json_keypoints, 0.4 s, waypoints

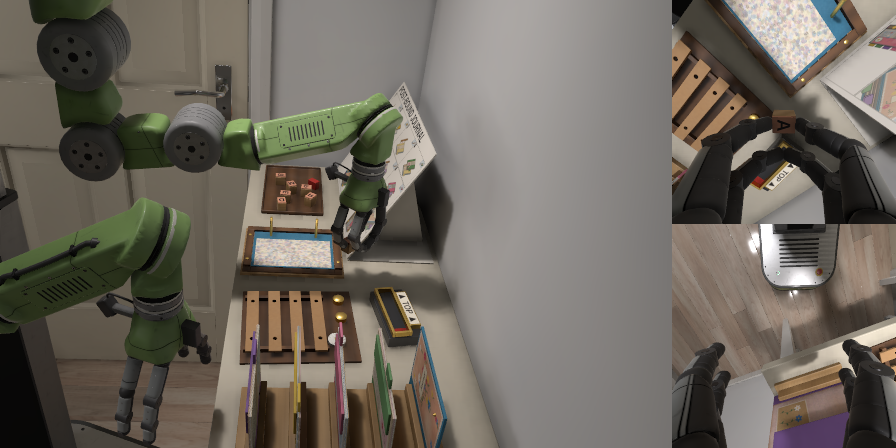R 376 -95 101, 0 0 -100, 0 100 0, 126, tips 18 -74 147, 18 74 147, -18 74 147, -18 -74 147. L 523 345 113, -1 0 -100, 38 92 -1, 21, tips 18 18 146, 18 -19 146, -18 -7 142, -18 7 142. Base. Camera 715 -569 743, -21 82 -54, 95 30 8
{"right": {"points": [376.3, -94.8, 221.1, 376.2, -168.1, 101.3, 376.3, -22.0, 101.0], "thumb": [18.4, -73.9, 146.7], "index": [18.4, 73.7, 146.7], "middle": [-18.4, 73.7, 146.7], "ring": [-18.4, -73.7, 146.7]}, "left": {"points": [525.2, 344.8, 232.9, 531.2, 363.6, 112.8, 515.7, 326.0, 113.0], "thumb": [18.4, 17.7, 146.2], "index": [18.4, -19.0, 146.0], "middle": [-18.4, -6.6, 141.9], "ring": [-18.4, 6.5, 141.8]}, "base": [0.0, 0.0, 0.000]}

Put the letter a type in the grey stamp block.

{"right": {"points": [376.0, -94.8, 221.2, 375.9, -167.9, 101.2, 375.9, -21.8, 101.1], "index": [18.4, 73.6, 146.7], "middle": [-18.4, 73.6, 146.7], "ring": [-18.4, -73.6, 146.7]}, "left": {"points": [604.1, 289.3, 202.6, 614.5, 296.4, 82.6, 592.7, 281.7, 82.7], "thumb": [18.4, 6.2, 142.0], "index": [18.4, -2.1, 140.1], "middle": [-18.4, -3.2, 140.3], "ring": [-18.4, 4.2, 140.1]}, "base": [0.0, -0.1, 0.000]}
